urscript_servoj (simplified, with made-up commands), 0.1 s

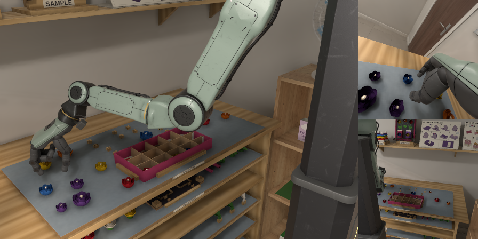R joints -17 20 76 23 -67 -40, 629 262 935, -1 0 -100, 59 81 -1, 32, tips 19 21 148, 20 91 150, 8 52 90, -13 49 79. Torso joints 824. Base. Camera -256 697 1506, 59 -70 -41, -77 -64 0
servoj([-0.2986, 0.3467, 1.3231, 0.4026, -1.1655, -0.7042])
rq_move(185)
set_thumb([0.019, 0.021, 0.148])
set_index([0.020, 0.091, 0.150])
set_middle([0.008, 0.052, 0.090])
set_ring([-0.013, 0.049, 0.079])
set_torso([0.824])
set_base([0.000, 0.000, 0.0000])

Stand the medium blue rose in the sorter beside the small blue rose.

servoj([-0.3312, 0.3831, 1.2494, 0.3969, -1.1102, -0.6884])
set_ring([-0.013, 0.049, 0.080])
set_base([0.000, 0.000, 0.0002])
